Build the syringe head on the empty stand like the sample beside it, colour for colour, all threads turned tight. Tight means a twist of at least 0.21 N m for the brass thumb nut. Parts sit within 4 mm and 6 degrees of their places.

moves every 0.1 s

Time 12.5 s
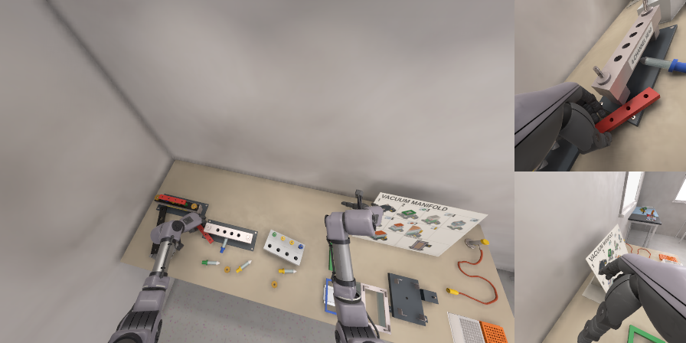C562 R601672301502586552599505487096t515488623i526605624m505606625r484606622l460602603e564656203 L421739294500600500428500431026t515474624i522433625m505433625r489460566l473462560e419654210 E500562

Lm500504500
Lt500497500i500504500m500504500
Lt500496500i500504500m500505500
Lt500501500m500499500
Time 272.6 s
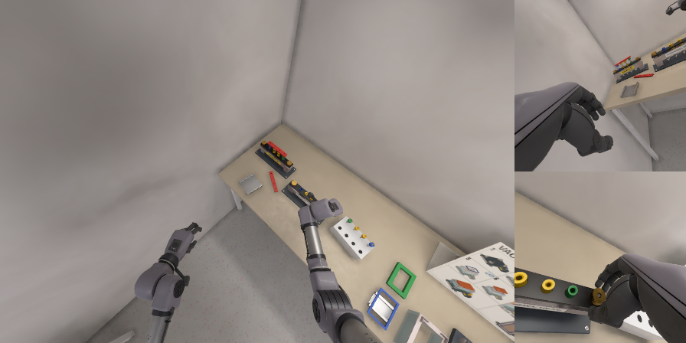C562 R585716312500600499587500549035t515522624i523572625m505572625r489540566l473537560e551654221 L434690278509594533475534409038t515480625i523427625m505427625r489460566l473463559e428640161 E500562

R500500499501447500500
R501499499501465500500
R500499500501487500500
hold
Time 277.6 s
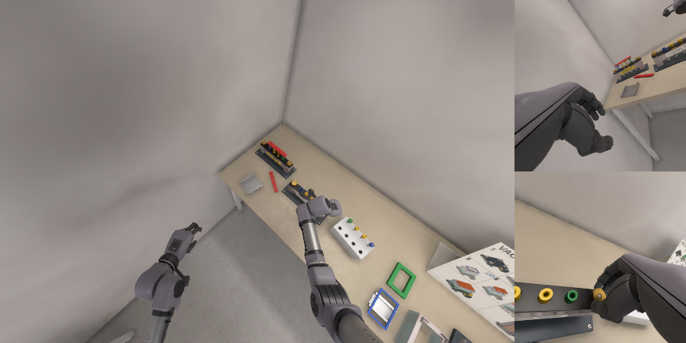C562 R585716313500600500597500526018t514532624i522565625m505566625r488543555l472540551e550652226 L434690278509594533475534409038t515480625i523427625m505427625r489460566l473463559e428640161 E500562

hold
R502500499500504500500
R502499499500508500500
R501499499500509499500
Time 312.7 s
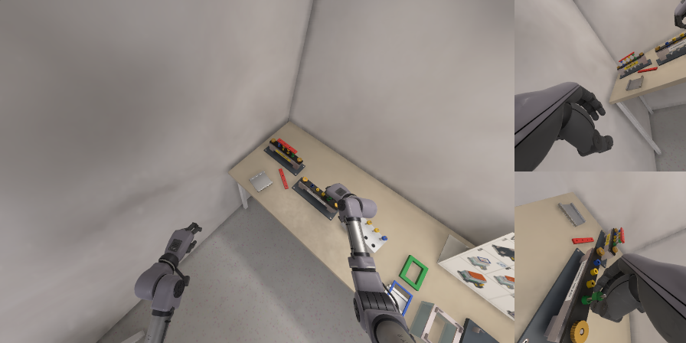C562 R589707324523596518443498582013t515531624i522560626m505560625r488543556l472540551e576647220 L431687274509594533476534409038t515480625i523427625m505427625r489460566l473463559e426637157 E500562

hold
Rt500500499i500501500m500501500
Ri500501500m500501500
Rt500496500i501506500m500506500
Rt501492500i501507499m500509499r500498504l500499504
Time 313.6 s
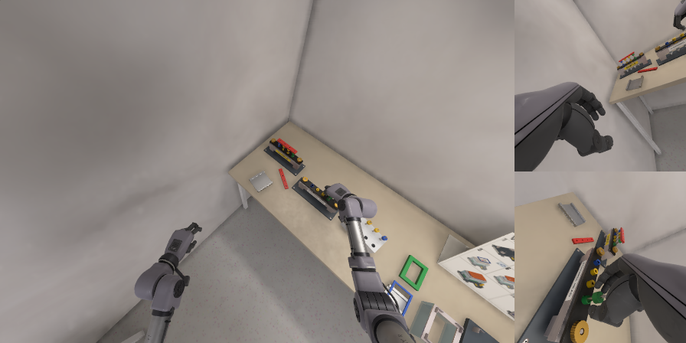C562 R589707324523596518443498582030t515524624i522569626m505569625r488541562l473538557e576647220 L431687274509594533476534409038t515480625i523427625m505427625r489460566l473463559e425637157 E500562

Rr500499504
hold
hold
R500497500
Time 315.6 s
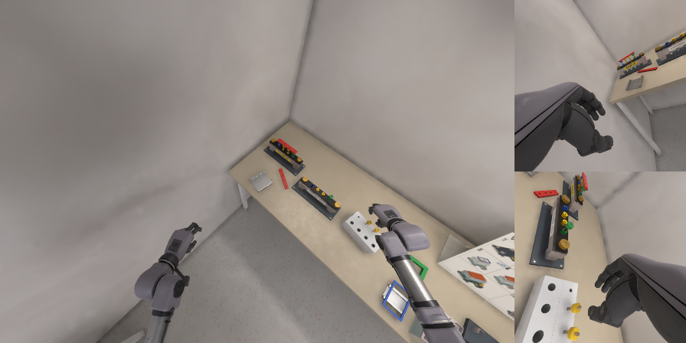C562 R630696294530595503490500600034t515522624i523571626m505571626r489540566l473538559e607630191 L431687274509594533476534409038t515480625i523427625m505427625r489460566l473463559e425637157 E500562

R508519493500503499500
R504509497
R501503499500501500500
hold
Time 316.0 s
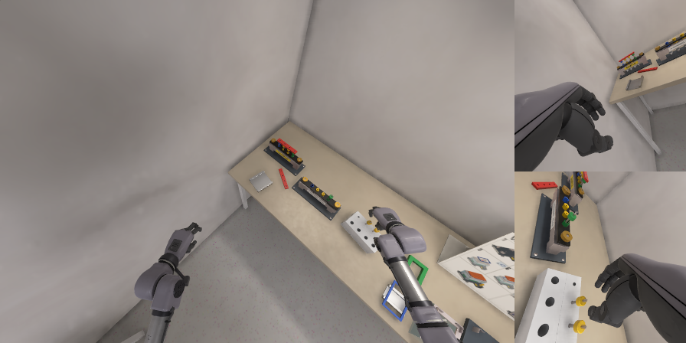C562 R632700292531595503492500600034t515522624i523571626m505571626r489540566l473538559e605632191 L431687274509594533476534409038t515480625i523427625m505427625r489460566l473463559e426637157 E500562

hold
R500505500
R500511501t500501500i500499500m500499500
R501519501
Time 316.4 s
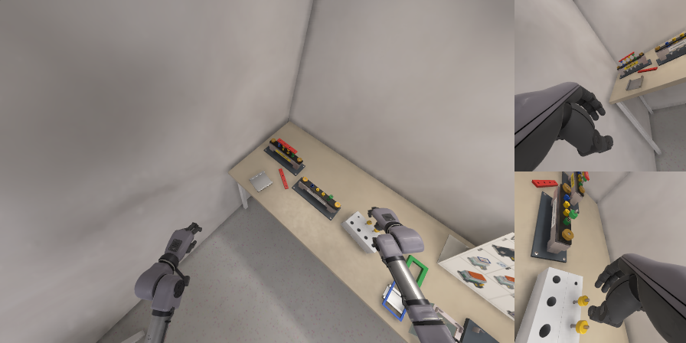C562 R632703293531595503492500600033t515523624i523571626m505571625r489540566l473538559e604633191 L431687274509594533476534409038t515480625i523427625m505427625r489460566l473463559e426637157 E500562

R502524501
R502525500i500499500
R502521500
R502514500
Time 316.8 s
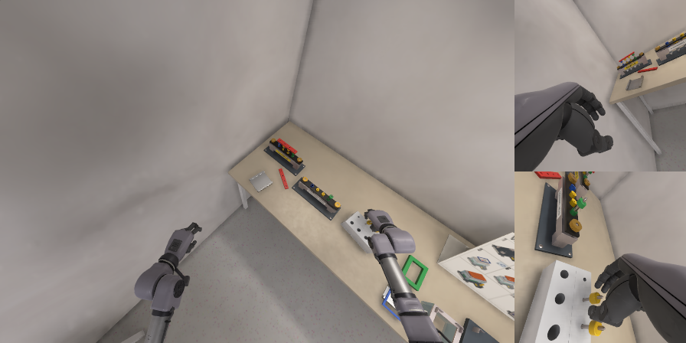C562 R633712293531595503492500600032t515523624i523570626m505570625r489540566l473538559e598637195 L431687274509594533476534409038t515480625i523427625m505427625r489460566l473463559e426637157 E500562

R501507500
R500503500
hold
hold
Rt500501500i500497500m500498500
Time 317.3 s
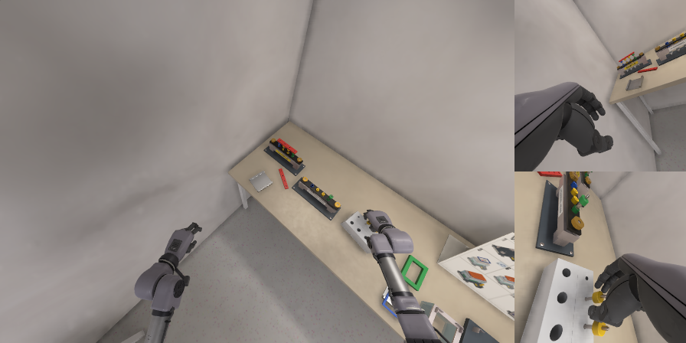C562 R633714293531595503492500600032t515523624i523570626m505570625r489540566l473538559e597638196 L431687274509594533476534409038t515480625i523427625m505427625r489460566l473463559e426637157 E500562

Rt500505500i499494500m500495500
Ri499494500m500495500
Rt500504500i499494500m500494500
Rt500504500i499494500m500494500
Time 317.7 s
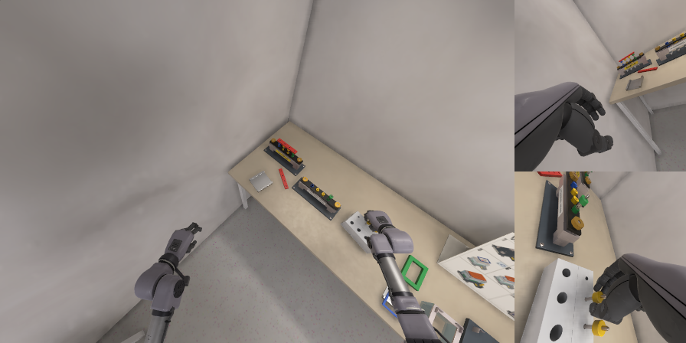C562 R633713293531595503492500600020t515528624i522562626m505564626r489540566l473538559e597638196 L431687274509594533476534409038t515480625i523427625m505427625r489460566l473463559e425637157 E500562

Rt500504500i499494500m500494500
Rt500504500i499493500m500494500
Rt500499500i500498499m500494500
Rt500506498i500495498m500498498
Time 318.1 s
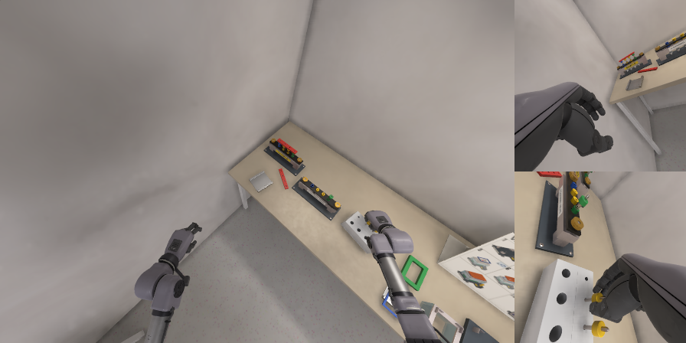C562 R633713293531595503492500600015t515529625i521559626m505558626r489540566l473538559e597638196 L431687274509594533476534409038t515480625i523427625m505427625r489460566l473463559e425637157 E500562

Rt501515496i499492497m500495497r500500498l500500498
R501500499t502521493i499489496m500493495r500500497
Rt502519494m500492496l500500497
Rt502519494i499488496m500491496r500500497
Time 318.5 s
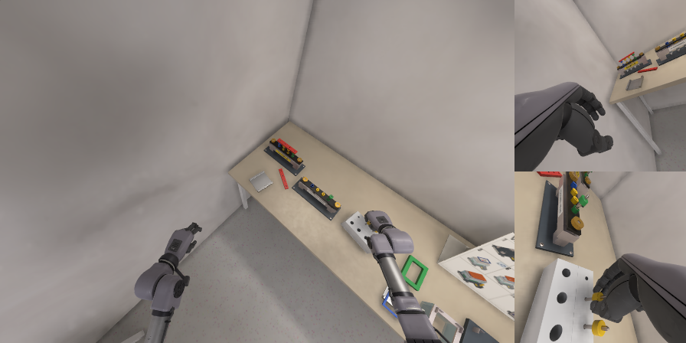C562 R633713293531595503492500600012t515531624i521559626m505559625r489540563l473538556e597638196 L431687274509594533476534409038t515480625i523427625m505427625r489460566l473463559e426637157 E500562

R500497500r500500497l500500498
R500494500t502519494l500500498
R501485500t502520493i499487495r500500497l500500498
R501476500m500490495l500501498
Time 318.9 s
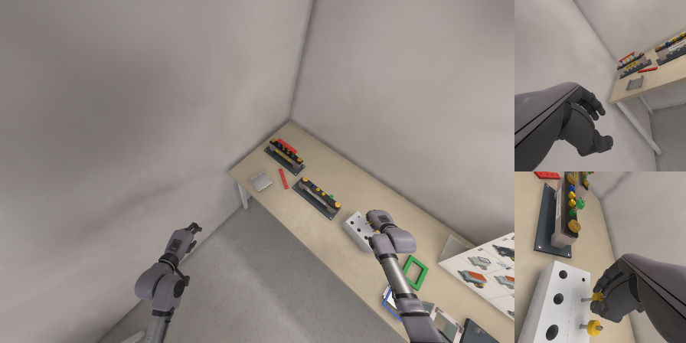C562 R633709293531595503492500600012t515531624i521558626m505559625r489540559l473538554e599637195 L431687274509594533476534409038t515480625i523427625m505427625r489460566l473463559e426637157 E500562

R501466500t502521493r500501497l500501498
R500463500l500501498
R500470500
R500481500r500501499l500501499
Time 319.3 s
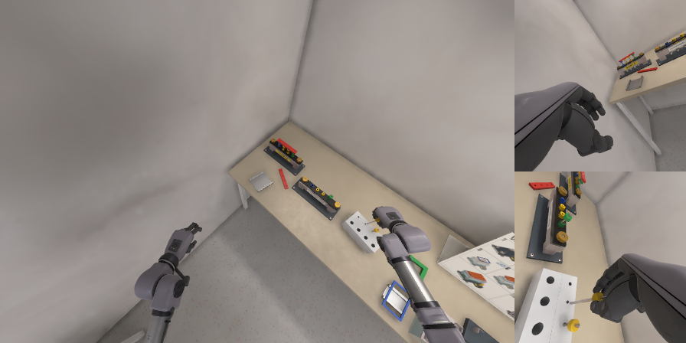C562 R633696293531595503492500600012t515531624i521558626m505558625r488541557l472539552e607630190 L431687274509594533476534409038t515480625i523427625m505427625r489460566l473463559e425637157 E500562

R499490500
R500496500
hold
hold
R497493502500498500500
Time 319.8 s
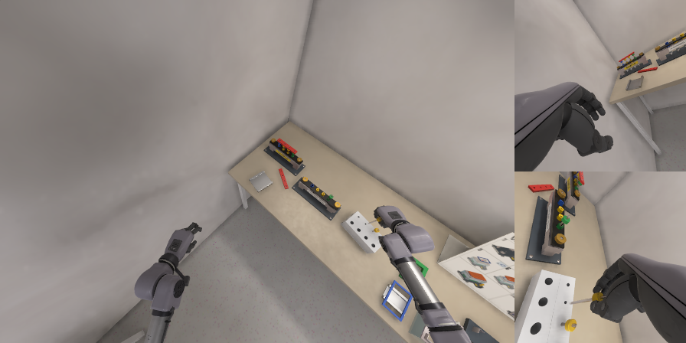C562 R633694293531595503492500600012t515531624i521558626m505558625r488542556l472540551e609628190 L431687274509594533476534409038t515480625i523427625m505427625r489460566l473463559e425637157 E500562

R492485506500496500500
R486472511500493500500
R479464516500491500500
R472461522499487500500
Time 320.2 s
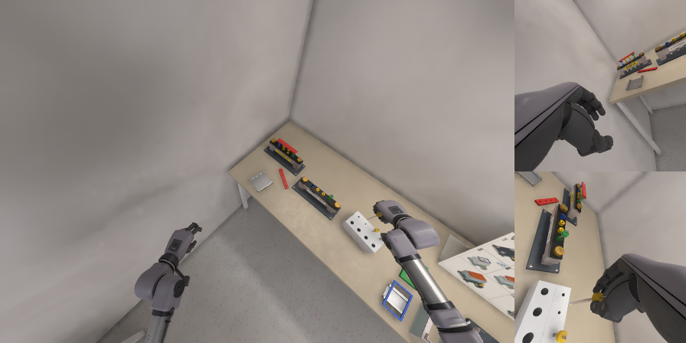C562 R627684297531595506483500599012t515531624i521558626m505558625r488542556l472540551e614624191 L431687274509594533476534409038t515480625i523427625m505427625r489460566l473463559e426637157 E500562

R467465525499485501500
R462468529500483501500
R462476530500482500500
R459484532500481500500
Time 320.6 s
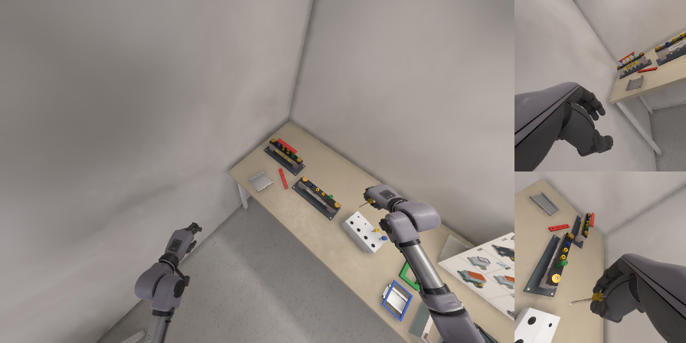C562 R612671309529595512461500592012t515531624i521558626m505558625r488542556l472540551e611628201 L431688274509594533476534409038t515480625i523427625m505427625r489460566l473463559e426637157 E500562

R458490533500481500500
R458498532500481501500t503522493r500501499l500500499
R457506533500480501500
R460515531500481500500
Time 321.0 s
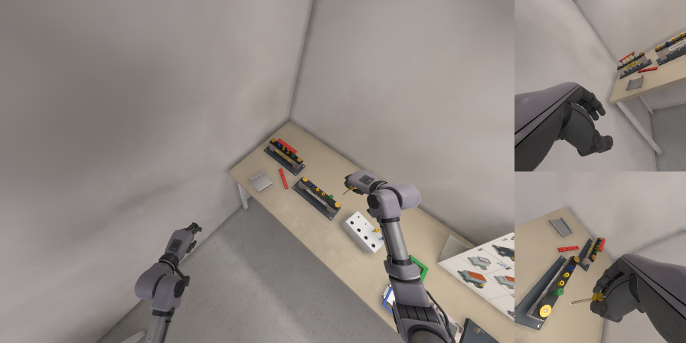C562 R595670323524595519436500577012t515531624i521558626m505559625r488543556l472540551e594639217 L431687274509594533476534409038t515480625i523427625m505427625r489460566l473463559e426637157 E500562

R461523530500483500500
R466530526500485500500
R472533521500487500500
R481528514500491500500
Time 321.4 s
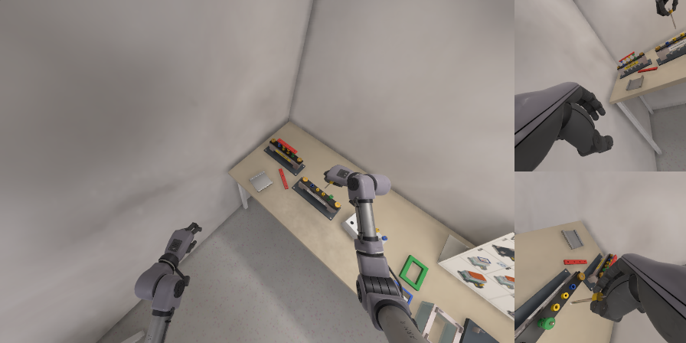C562 R580682334518595524421500561012t515532624i521558626m505559625r488543556l472540551e577643231 L431687274509594533476534409038t515480625i523427625m505427625r489460566l473463559e426637157 E500562

R488519509501495500500
R496510504
R498504501500499500500
hold
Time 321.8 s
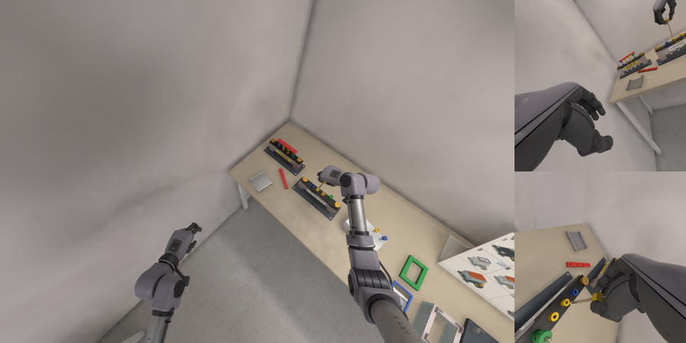C562 R577687336517595525418500557012t515532624i521558626m505559625r488543556l472540551e574643234 L431687274509594533476534409038t515480625i523427625m505427625r489460566l473463559e426637157 E500562

hold
R500501499
R500502499498500500500
R500503500
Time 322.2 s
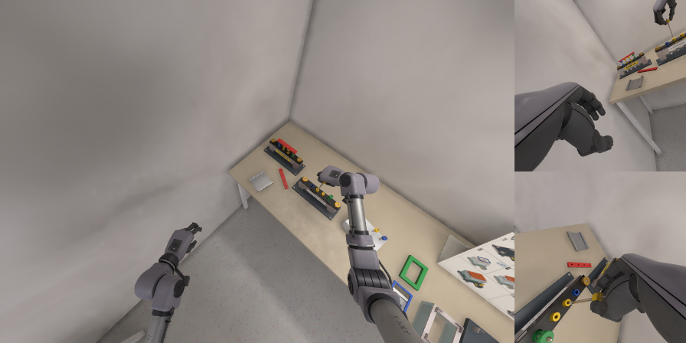C562 R577687336517596524418501557012t515532624i521558626m505559625r488543556l472540551e574643235 L431687274509594533476534409038t515480625i523427625m505427625r489460566l473463559e426637157 E500562

R499504501498500501500
R499507500498500501500
R500510499
R500514500
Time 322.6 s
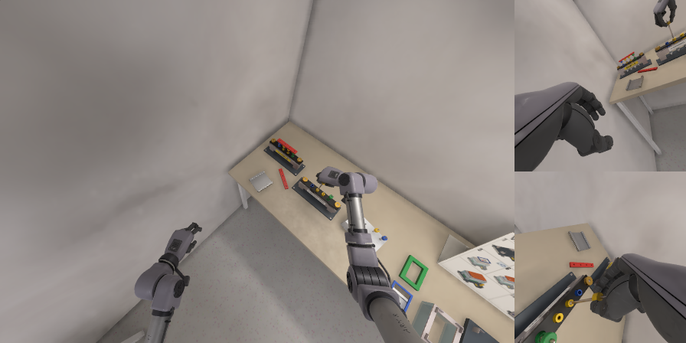C562 R576691336516596522418501557012t515532624i521558626m505559625r488543556l472540551e573642236 L431687274509594533476534409038t515480625i523427625m505427625r489460566l473463559e426637157 E500562

R500519499
R500522500
R500523500
R500524500
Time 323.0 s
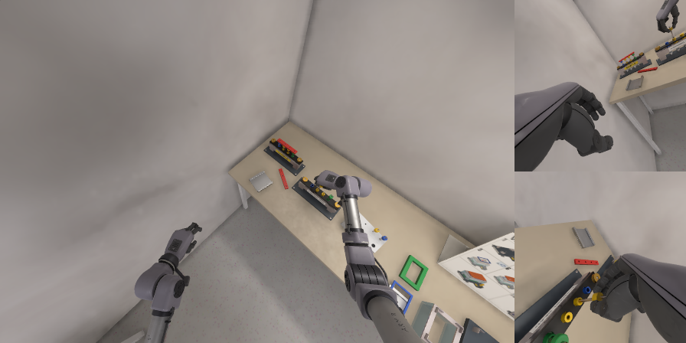C562 R576700336516596522418501557012t515532624i521558626m505559625r488543556l472540551e572642237 L431687274509594533476534409038t515480625i523427625m505427625r489460566l473463559e426637157 E500562

R499522500
R500517500
R500510500t504522492m500491496
R500505500
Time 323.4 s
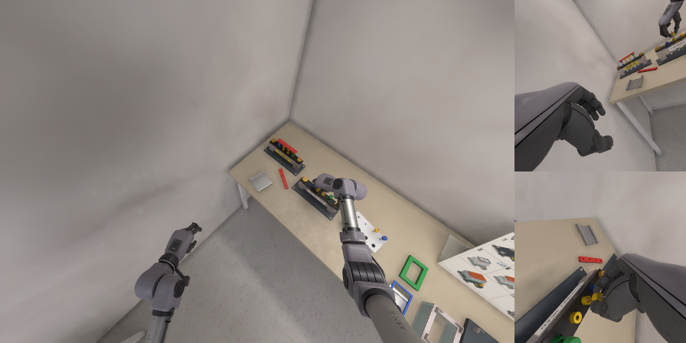C562 R576706336516596522418501557012t515532624i521558626m505559625r488543556l472540551e570642238 L431687274509594533476534409038t515480625i523427625m505427625r489460566l473463559e426637157 E500562

hold
hold
hold
Rt501511497i499493498m500495498
Rt499500500i500499500m500499500
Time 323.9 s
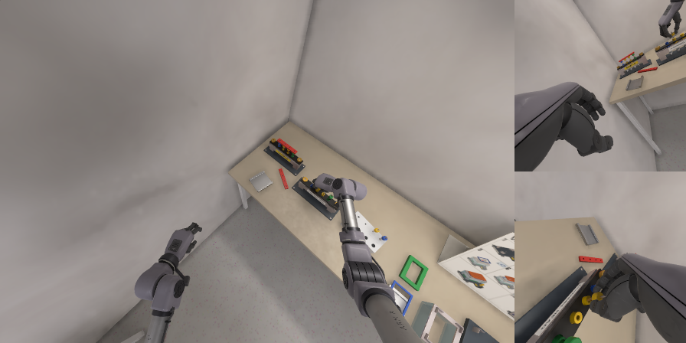C562 R576707336516596522418501557012t516532624i521559626m505559625r488543556l472540551e570642238 L431687274509594533476534409038t515480625i523427625m505427625r489460566l473463559e426637157 E500562

Rt500499500i500501500m500501500
hold
Rt500500499i500501500m500501500
Ri500501500m500501500
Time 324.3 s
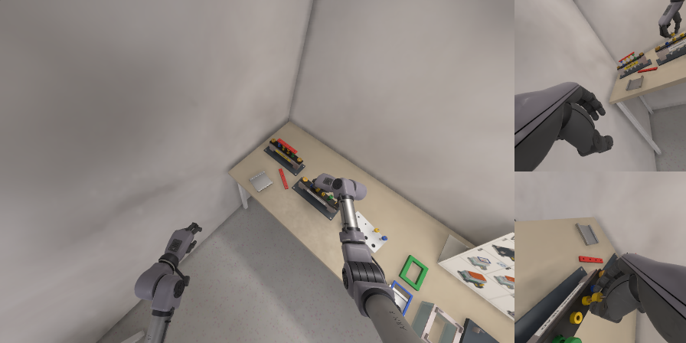C562 R576707336516596522418501557016t515529624i522560626m505560626r488543556l472540551e570642238 L431687274509594533476534409038t515480625i523427625m505427625r489460566l473463559e425637157 E500562

Rt500496499i500505499m500505499
Rt500492500i501510499m500510499r500498505l500499504
Rt500494501i501508500m500507500r500499505l500499505
Rt500498501r500499505l500499505
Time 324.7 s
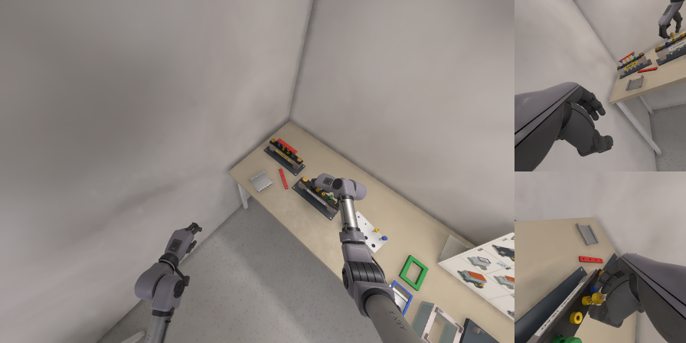C562 R576707336516596522418501557030t515523624i522569625m505569625r488542559l473539554e570642238 L431687274509594533476534409038t515480625i523427625m505427625r489460566l473463559e425637157 E500562

Rt500501500r500499505l500499505
Rt500502500i500499500r500499505
Rr500499504l500499503
hold
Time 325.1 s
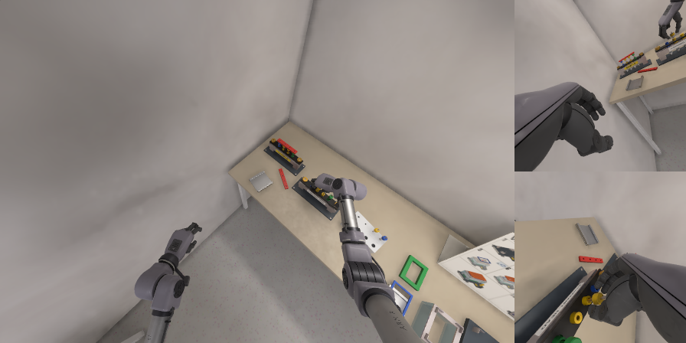C562 R576707336516596522418501557029t515525625i522569626m505569625r489540565l473538559e570642238 L431687274509594533476534409038t515480625i523427625m505427625r489460566l473463559e425637157 E500562

hold
R500496500
R501491499
R503483494500498500500
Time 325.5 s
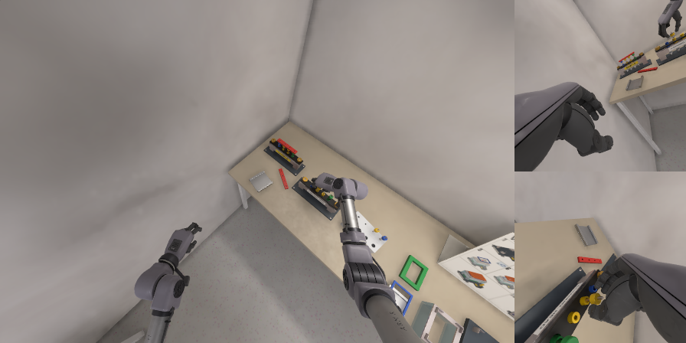C562 R576704336516596522418501557029t515525625i522569626m505569625r489540566l473537560e571642238 L431687274509594533476534409038t515480625i523427625m505427625r489460566l473463559e426637157 E500562

R507477487500496500500t500499500i500501500m500501500
R513474475500494500500t500498500i500503500m500502500
R519475464501491500500
R524483455501488500500t500498500
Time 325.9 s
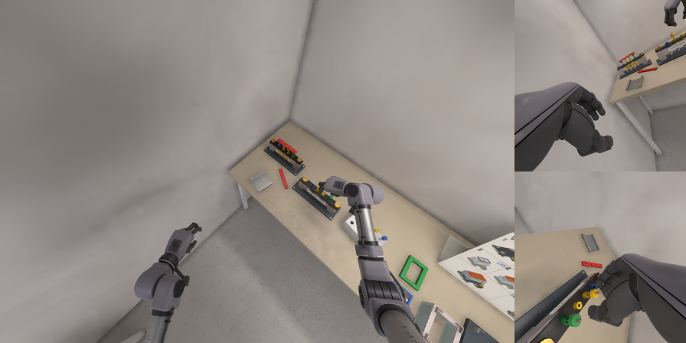C562 R582694324515596525412501548033t515523625i523571626m505571625r489540566l473537560e580643227 L431687274509594533476534409038t515480625i523427625m505427625r489460566l473463559e425637157 E500562

R526489451501487500500m500501500
R526495449500486501500
R527499448500486501500
R527503449501486501500
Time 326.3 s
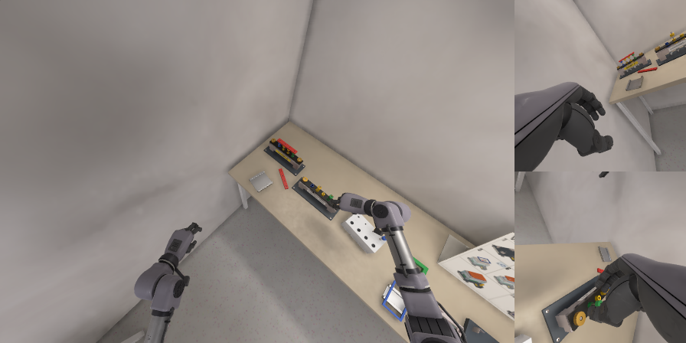C562 R593692303510595528404501530034t515522625i523572626m505571625r489540566l473537560e601636208 L431687274509594533476534409038t515480625i523427625m505427625r489460566l473463559e425637157 E500562

R527508449501487500500
R525513453501488500500
R522517459500489501500
R516516470500492501500
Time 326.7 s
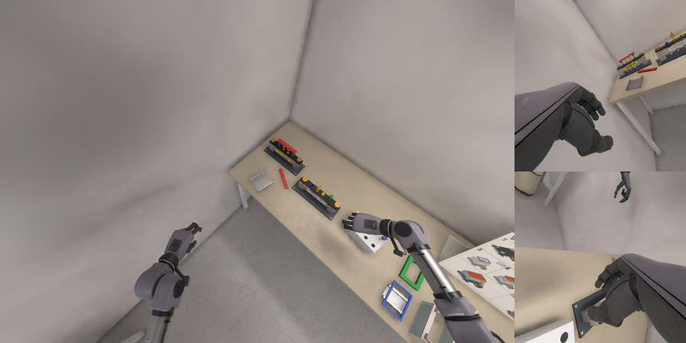C562 R603697285504595531401500513034t515522625i523572626m505571625r489540566l473537560e616622196 L431687274509594533476534409038t515480625i523427625m505427625r489460566l473463559e425637157 E500562

R511513480500495500500
R505507491500497500500
hold
hold
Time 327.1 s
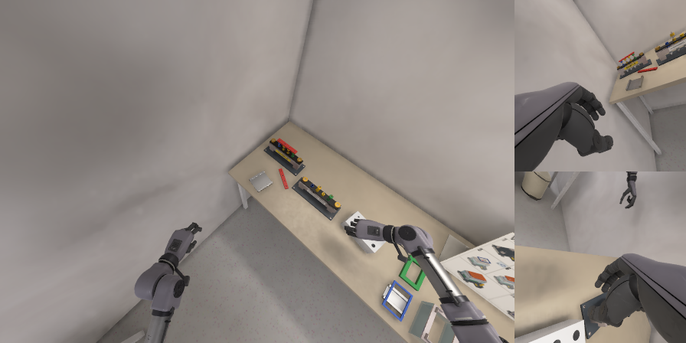C562 R604700281503595531400500509034t515522625i523572626m505571625r489540566l473537560e617620194 L431687274509594533476534409038t515480625i523427625m505427625r489460566l473463559e425637157 E500562

hold
B500499500
B500491500
B499477501
B499461501
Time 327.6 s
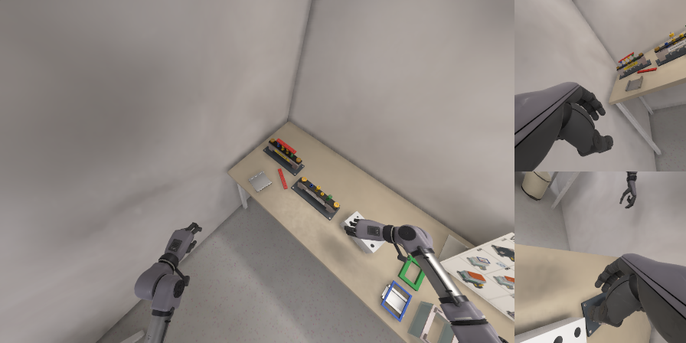C562 R611703283503595531400500509034t515522625i523572626m505572625r489540566l473537560e624623196 L437690275509594533476534409038t515480625i523427625m505427625r489460566l473463559e432640158 E500562

B499449501
B499444501
B498444501
B498452501
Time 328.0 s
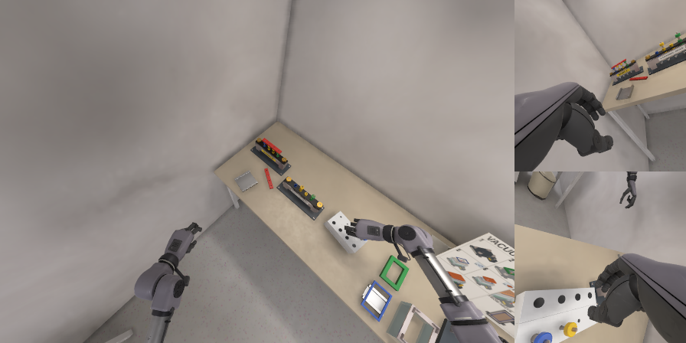C561 R613702289503595531400500509034t515522625i523572626m505571625r489540566l473537560e626623202 L439690279509594533477534409038t515480625i523427625m505427625r489460566l473463559e435640162 E500562

B499464501
B500479501
hold
hold
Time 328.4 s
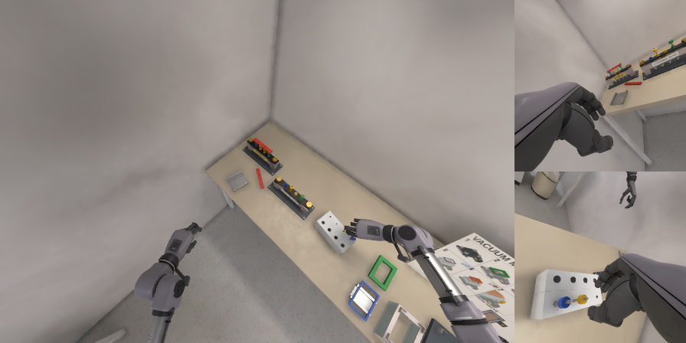C562 R613702286503595531400500509034t515522625i523572626m505571625r489540566l473537560e625623199 L439690278509594533476534409038t515480625i523427625m505427625r489460566l473463559e434640160 E500562

hold
hold
hold
hold
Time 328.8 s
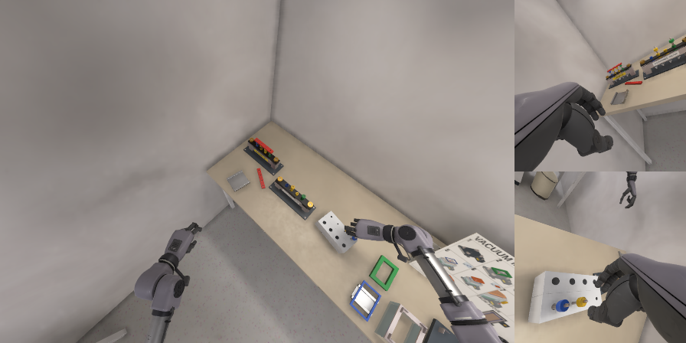C562 R612703286503595531400500509034t515522625i523572626m505571625r489540566l473537560e626623199 L439690278509594533476534409038t515480625i523427625m505427625r489460566l473463559e434640161 E500562

R501500499
R502500499
R502500499
hold
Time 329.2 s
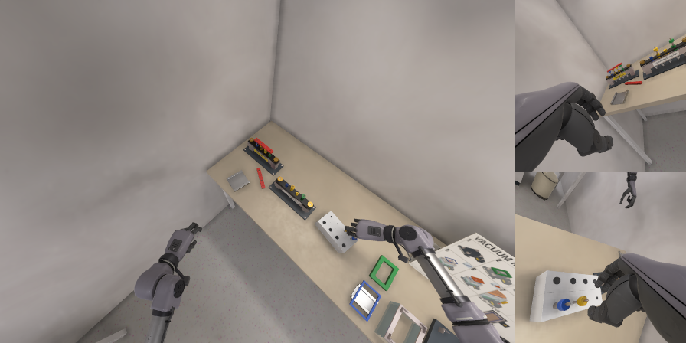C562 R613703285503595531400500509034t515522625i523572626m505571625r489540566l473537560e626622199 L439690278509594533476534409038t515480625i523427625m505427625r489460566l473463559e434640161 E500562

hold
hold
R500505500500501500500
R499511501t500502500i500498500m500498500
R498519503
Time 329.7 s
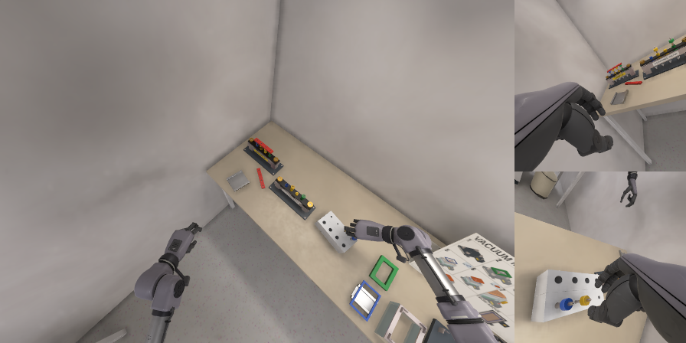C562 R613706286503595531400500510033t515523625i523571626m505571625r489540566l473537560e624624199 L439690278509594533476534409038t515480625i523427625m505427625r489460566l473463559e434640161 E500562

R498525504
R498524503
R498521502
R500513502
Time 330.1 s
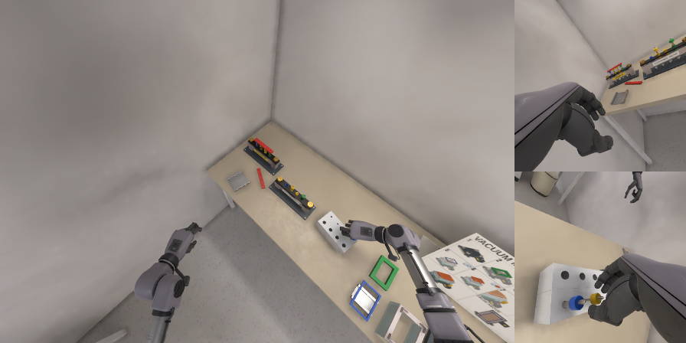C562 R612715287503595531401500510031t515524625i523570626m505570625r489540566l473537560e617632203 L439690278509594533476534409038t515480625i523427625m505427625r489460566l473463559e434640161 E500562

R500508502
hold
hold
hold
Rt500504500i500495500m500496500
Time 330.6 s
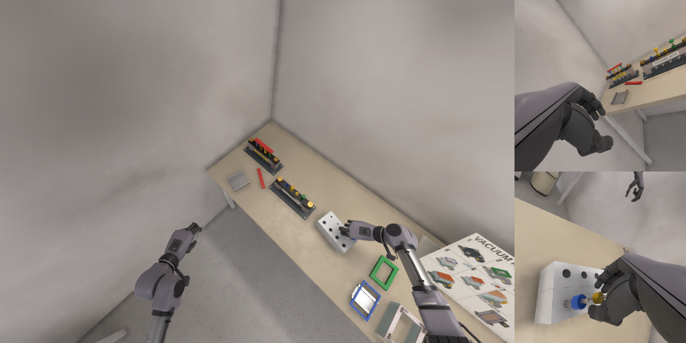C562 R612716287503595531401500510031t515524625i523570626m505570625r489540566l473537560e615634204 L439690278509594533476534409038t515480625i523427625m505427625r489460566l473463559e434640161 E500562

R500500500499500500500t500505500i499493500m500495500
Rt500505500i499493500m500495500
R500500500t500505500i499493500m500495500
Rt500504500i499493500m500495500
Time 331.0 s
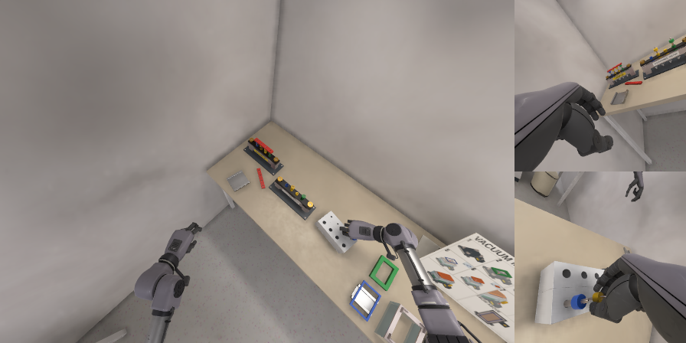C562 R612716287503595530401500510018t515530625i522562626m505564625r489540566l473537560e615634204 L439690278509594533476534409038t515480625i523427625m505427625r489460566l473463559e434640161 E500562

Rt500504500i499493499m500495500
Rt500500499i500498499m500494500
Rt500506498i500495498m500498498
Rt501515495i499492497m500495497r500500498l500500498
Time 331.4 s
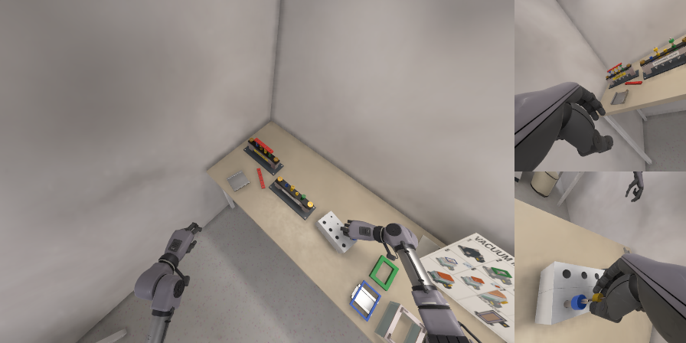C562 R612716287503595530401500510014t515530624i521558626m505560626r489540566l473537560e615634204 L439690278509594533476534409038t515480625i523427625m505427625r489460566l473463559e434640161 E500562

Rt501518495i499491498m500495497r500500497
R500498500i499491497l500500497
R500496500m500494497r500500497
R501490500r500500497l500500498
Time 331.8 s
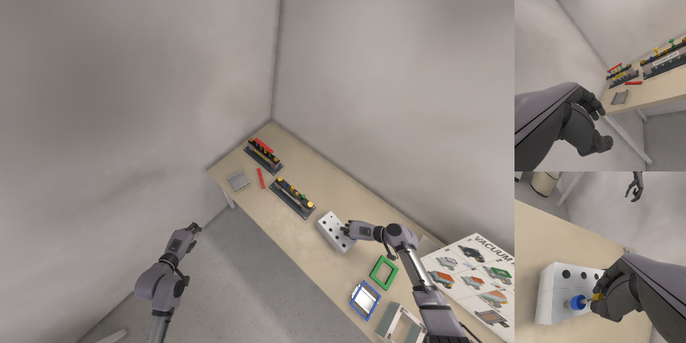C562 R612715287503595530400500510012t515532624i521558626m505560625r489540562l473537557e616633204 L439690278509594533476534409038t515480625i523427625m505427625r489460566l473463559e434640161 E500562

R501481500t502516495m500493497l500500498
R501470501r500500497l500500498
R501463501t503517495i499490497l500500498
R500467500t503518494i499490496m500492496r500501497l500501498
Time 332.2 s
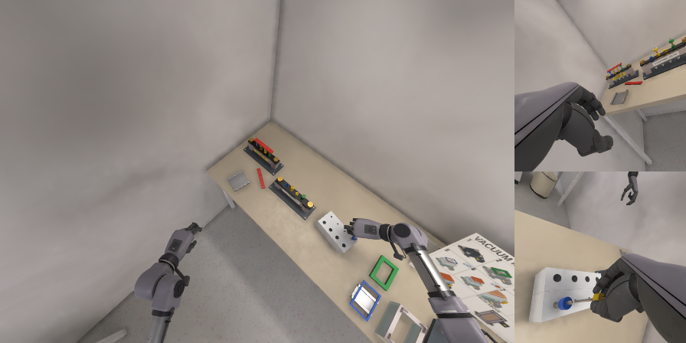C562 R613705287503595530401500510012t515532624i521558626m505560625r489540559l473537554e623626201 L439690278509594533476534409038t515480625i523427625m505427625r489460566l473463559e434640161 E500562

R499474500t503520493i499489496m500491496l500501498
R499485500t502521492i499488495m500490495r500501498l500501498
R499494500m500491496r500501499
Rr500501499l500501499
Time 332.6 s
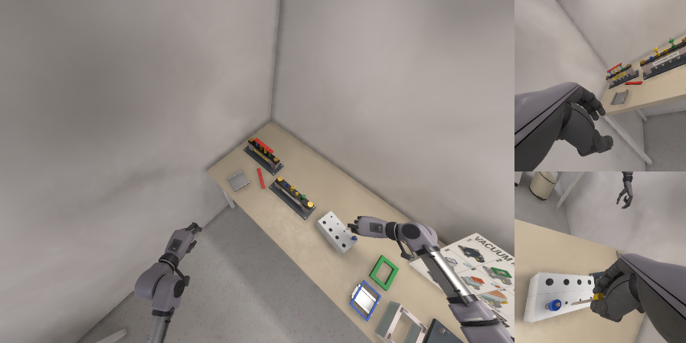C562 R612697287503595530401500510011t515533624i521557625m505560625r488542556l473539552e628619199 L439690278509594533476534409038t515480625i523427625m505427625r489460566l473463559e434640161 E500562

Rm500490496r500501499
hold
R499495501
R496485503500499500500
